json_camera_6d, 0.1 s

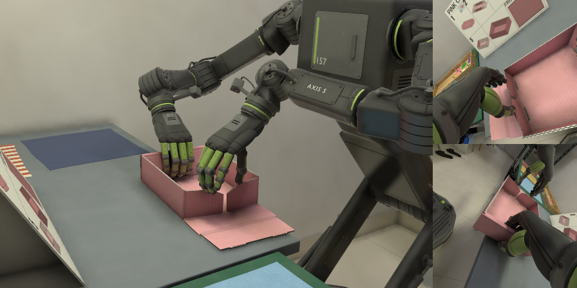R -86 60 1177, 1 97 24, 48 21 -86, 20, tips 15 33 123, 21 67 124, 4 68 124, -13 68 121, -27 68 109. L 13 73 970, -4 95 31, 83 -14 55, 62, tips 15 -9 124, 21 -85 125, 4 -87 125, -12 -89 121, -27 -91 109. Base. Camera 438, 3 -95 -31
{"right": {"position": [-0.086, 0.060, 1.177], "rotation": [0.880, -0.122, 0.460, 0.475, 0.206, -0.855], "gripper": 0.020, "thumb": [0.015, 0.033, 0.123], "index": [0.021, 0.067, 0.124], "middle": [0.004, 0.068, 0.124], "ring": [-0.013, 0.068, 0.121], "little": [-0.027, 0.068, 0.109]}, "left": {"position": [0.013, 0.073, 0.970], "rotation": [-0.562, -0.277, 0.780, 0.826, -0.139, 0.546], "gripper": 0.062, "thumb": [0.015, -0.009, 0.124], "index": [0.021, -0.085, 0.125], "middle": [0.004, -0.087, 0.125], "ring": [-0.012, -0.089, 0.121], "little": [-0.027, -0.091, 0.109]}, "base": [0.000, 0.000, 0.000]}

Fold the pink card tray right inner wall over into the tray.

{"right": {"position": [-0.086, 0.060, 1.176], "rotation": [0.881, -0.121, 0.457, 0.473, 0.205, -0.857], "gripper": 0.001, "thumb": [0.019, 0.067, 0.106], "index": [0.021, 0.049, 0.118], "middle": [0.004, 0.058, 0.121], "ring": [-0.013, 0.063, 0.120], "little": [-0.027, 0.066, 0.109]}, "left": {"position": [0.014, 0.077, 0.972], "rotation": [-0.561, -0.274, 0.781, 0.827, -0.146, 0.543], "gripper": 0.065, "thumb": [0.015, -0.007, 0.125], "index": [0.021, -0.087, 0.125], "middle": [0.005, -0.086, 0.125], "ring": [-0.012, -0.088, 0.121], "little": [-0.027, -0.091, 0.109]}, "base": [0.000, 0.000, 0.001]}
